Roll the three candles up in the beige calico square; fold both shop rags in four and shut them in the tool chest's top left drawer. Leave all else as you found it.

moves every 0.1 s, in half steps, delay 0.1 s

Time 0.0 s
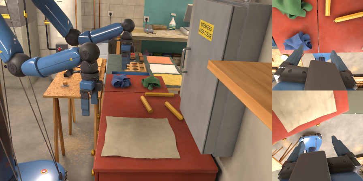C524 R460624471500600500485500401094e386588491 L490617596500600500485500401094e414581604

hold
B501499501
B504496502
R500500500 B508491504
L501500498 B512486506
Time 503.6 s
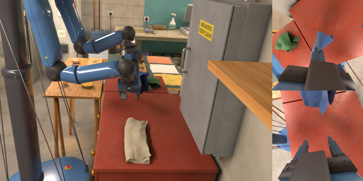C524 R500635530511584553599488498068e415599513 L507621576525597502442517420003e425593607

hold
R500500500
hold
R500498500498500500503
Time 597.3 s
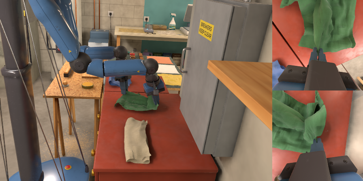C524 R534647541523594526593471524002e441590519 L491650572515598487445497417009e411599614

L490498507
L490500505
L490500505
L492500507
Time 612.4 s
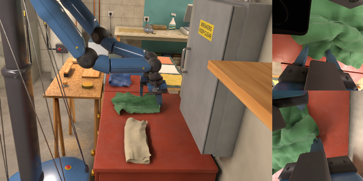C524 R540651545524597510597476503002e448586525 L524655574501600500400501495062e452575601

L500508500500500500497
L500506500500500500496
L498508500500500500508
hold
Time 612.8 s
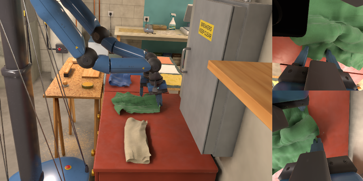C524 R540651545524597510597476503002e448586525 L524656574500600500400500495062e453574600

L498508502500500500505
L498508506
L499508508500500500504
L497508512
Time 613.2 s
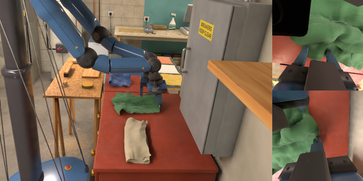C524 R540651545524597510597476503002e448586525 L524656574500600500400500495063e452574601

L497508514500500500503
L497508514
L497508514500500500504
L497508514
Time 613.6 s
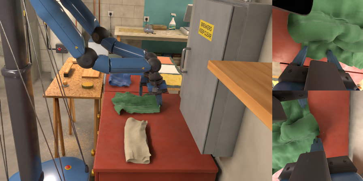C524 R540651545524597510597476503002e448586525 L524656576500600500400500495069e452575602

L497510512500500500503
L495510512
L495508514502500500503
L497510514
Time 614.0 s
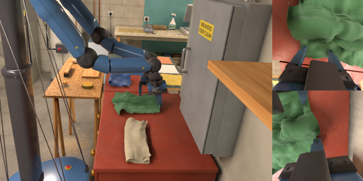C524 R540651545524597510597476503002e448586525 L524656578500600500400500495079e451577603

L497510512500500500503
L497508514
L497508514
hold
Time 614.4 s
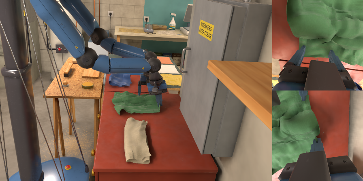C524 R540651545524597510597476503002e448586525 L524656580500600500400500495082e450577604

L496510504
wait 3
R502500500
R502500498
R502500496498500500500
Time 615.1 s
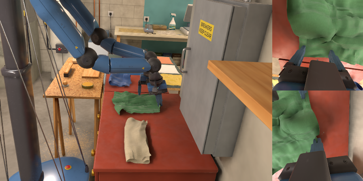C524 R540651545524597510597476503002e448586525 L524656581500600500400500494082e450577605

R502502494
R503502492498500500500
R505502488498500500500
R503502488498500500500
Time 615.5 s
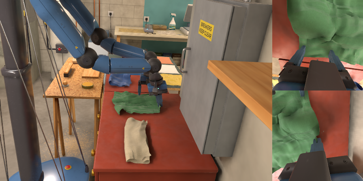C524 R540651544524597509597476503002e448586524 L524656581500600500400500494082e450577605

R503502488496500500500
R503502488
R503500490498500500500
R503502490498500500500
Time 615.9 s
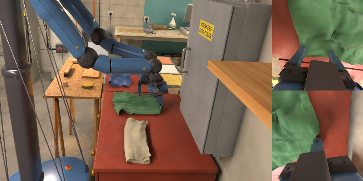C524 R541652541524597507597476504002e448586524 L524656581500600500400500494082e450577605

R503502490
R503502490498502500500
R503500490496502500500
R503500488496500498500
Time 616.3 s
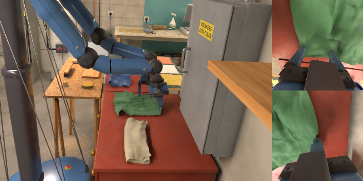C524 R541652538524597505597476504002e449585523 L524656581500600500400500494082e450577605

R503502488
R503502490498500500500
R503502490
R505502488496500500500
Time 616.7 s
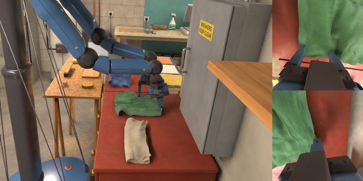C524 R541652536524597503597475505002e449585523 L524656581500600500400500495082e450577605

R503502488 L496508504
R503500490
hold
R502500496
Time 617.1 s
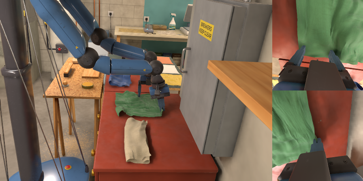C524 R542653534524597502597476505002e449585522 L524656581500600500400500495082e450578605

hold
hold
L498498502
L494496502500500500496
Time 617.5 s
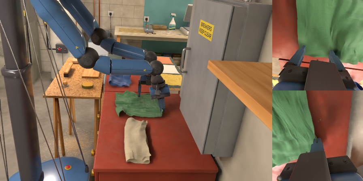C524 R542653533524597502597476505002e449585522 L524656581500600500400500495082e450578605

L490486501500500500500
L486474499500500500490
L476468496
L468470494500500500494
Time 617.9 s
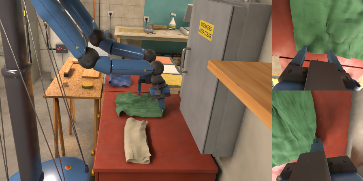C524 R542653533524597502597476505002e449585522 L521652581500600500400500494072e445582606

L462474495
L457478493500500502494
L453484493
L453488491500500500495
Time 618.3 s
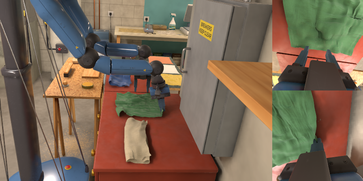C524 R542653533524597502597476505002e449585522 L513647580500600500400500495060e436588607

L453494493
L451500493500500500494
L451506493
L456510495
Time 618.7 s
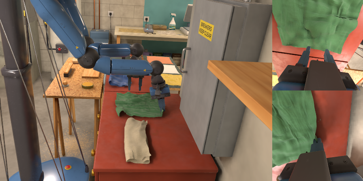C524 R542653533524597502597476505002e449585522 L503646578501600500400501495049e429592608

L464518495
L472526496500500502497
L482532497
L490532499
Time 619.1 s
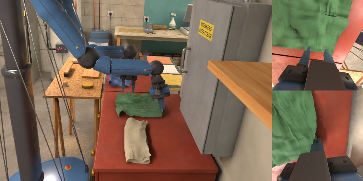C524 R542653533524597502597476505002e449585522 L494651577500600500400500494046e422595610

L496524500
L498514500
L500506500
hold
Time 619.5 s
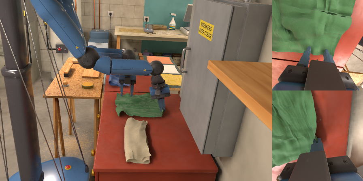C524 R542653533524597502597476505002e449585522 L494655577500600500400500494046e421595610

hold
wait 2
L500502500
L500506500
L498506500
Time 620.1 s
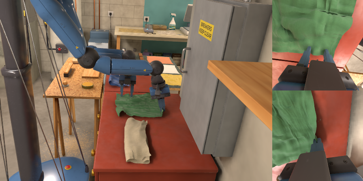C524 R542653533524597502597476505002e449585522 L494656577500600500400500494046e421595610

L498506500
L500506500
L500508500
hold
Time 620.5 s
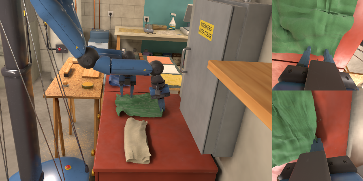C524 R542653533524597502597476505002e449585522 L494656577500600500400500494046e421595610

L498508500500500500506
L496506500
L494506500500500502511
L492508501
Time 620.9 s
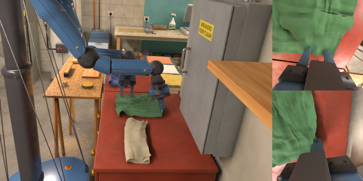C524 R542653533524597502597476505002e449585522 L494656577500600500400500494055e421595610

L490508503500500500507
L488506503
L488506503500500502506
L490508501
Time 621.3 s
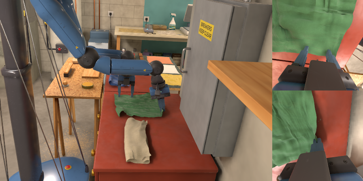C524 R542653533524597502597476505002e449585522 L492656577500600500400500494067e420596610

L492508501500502500507
L490508503
L490508503500500500507
L488508503
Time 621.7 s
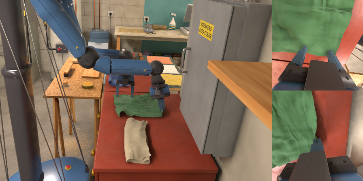C524 R542653533524597502597476505002e449585522 L491656577500600500400500495079e419596611

L488508501
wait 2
L496506502
R500500500
hold
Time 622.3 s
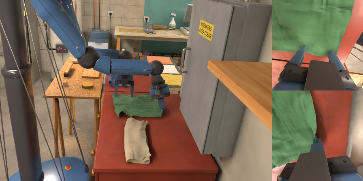C524 R542653533524597502597476505002e449585522 L490656578500600500400500495079e417597611

hold
L498496500
L498492502502500500497
L504482502502500498500
L512470501500500496490
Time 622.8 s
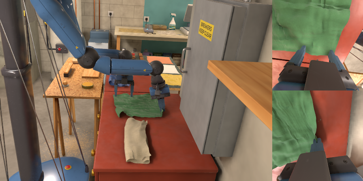C524 R542653533524597502597476505002e449585522 L490655578500600501400500495080e417597611

L524464500500500494491
L534468502502500494485
L544472503502500494500
L552476502499500492489
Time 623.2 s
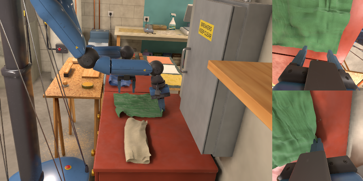C524 R542653533524597502597476505002e449585522 L494649578504600501400504495071e420596610

L554478502499500492500
L554480504501500492495
L554482504501500492500
L554486502499500492497
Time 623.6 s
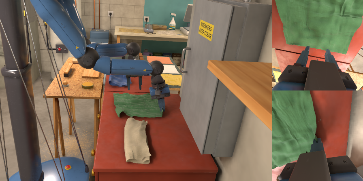C524 R542653533524597502597476505002e449585522 L506644579510600501401510495055e427593608

L554494502500500494500
L554500502500500496496
L556506502500500496500
L556508502500500496497
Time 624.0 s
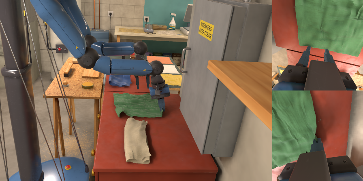C524 R542653533524597502597476505002e449585522 L520643579514599501401514495048e438586606

L554510502
L554508502500500498500
L548508503500500496500
L540506501500500496497
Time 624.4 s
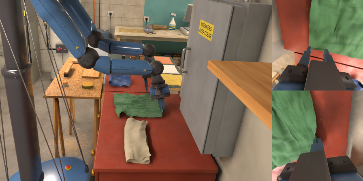C524 R542653533524597502597476505002e449585522 L533645580516599501401516495045e449579604

L528504500
L518502501
hold
L502498500
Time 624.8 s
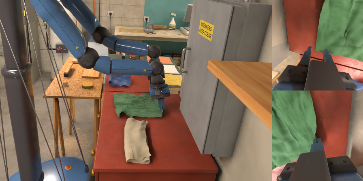C524 R542653533524597502597476505002e449585522 L538646580517599501402517495042e453575603

hold
hold
hold
R500498500
Re498514500 Le498514500
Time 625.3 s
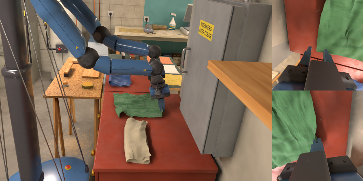C524 R542653533524597502597476505002e449585522 L538646580517599501402517495042e453574603

Re498526500 L500498500e496528500
Re496532500 Le496534500
R500496500e498534500 Le496536500
Re500536500 Le498540500
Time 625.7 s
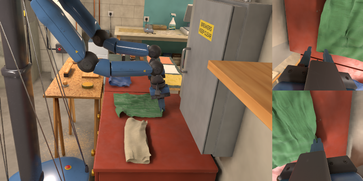C524 R542653533524597502597475505002e449590522 L538646580517599501402517495042e453579604

Re500538500 Le498540500
Re502536500 Le500538500
R500500500e502532502 L498500500e500534498
Re502526502 Le500528498
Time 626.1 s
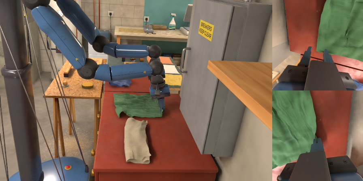C524 R542653533524597502597476505002e449598522 L538646580517599501402517495042e452588604

Re502520502 Le502520498
R500500500 L500500500
hold
hold
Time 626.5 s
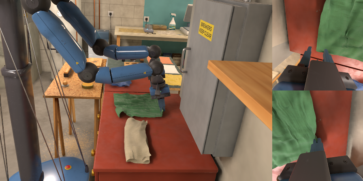C524 R542653533524597502597476505002e449602522 L538646580517599501402517495042e452592604

hold
L500504500500500502500
L500506500500500504500
L502510500500500506500
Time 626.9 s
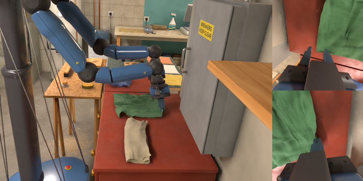C524 R542653533524597502597476505002e449602522 L538647580515599501401515495042e453591604

L502516500501500508500
L502522500499500510500
L502522500499500512500
L502520502501500512500
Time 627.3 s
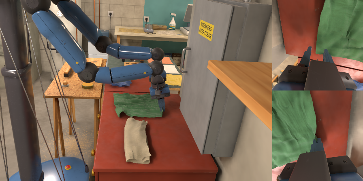C524 R542653533524597502597476505002e449602522 L539651580508600501400508495042e458586603

L502516502501500510500
L500510500498500506500
L498506500498500504500
hold
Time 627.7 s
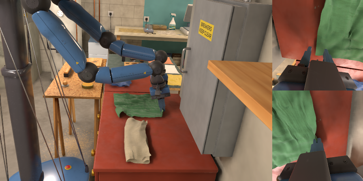C524 R542653533524597502597476505002e449602522 L539654580502600500400502495042e463580602

hold
L500500500
hold
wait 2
L500502500
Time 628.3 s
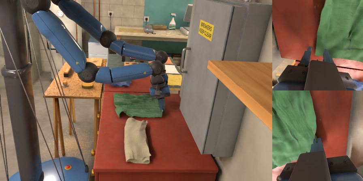C524 R542653533524597502597476505002e449602522 L539654580502600500400502495042e463580602

L500506500
L500508500
L498508500
L498506500
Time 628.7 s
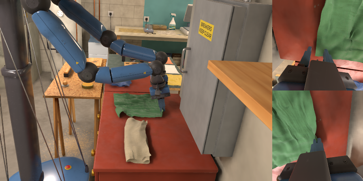C524 R542653533524597502597476505002e449602522 L539656580502600500400502495042e463579602

L500506500
L500506500
L500510500
hold
